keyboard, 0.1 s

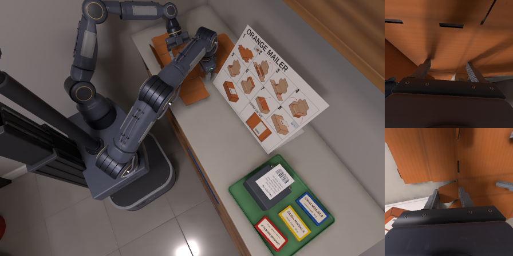R 11 828 645, -1 100 4, -41 -4 91, 49. L -95 847 753, 25 78 -58, 92 0 39, 89. Base. Camera 865, -6 91 40, 100 6 0

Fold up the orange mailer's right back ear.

R> a2 r6 w5 k1 l1 x5
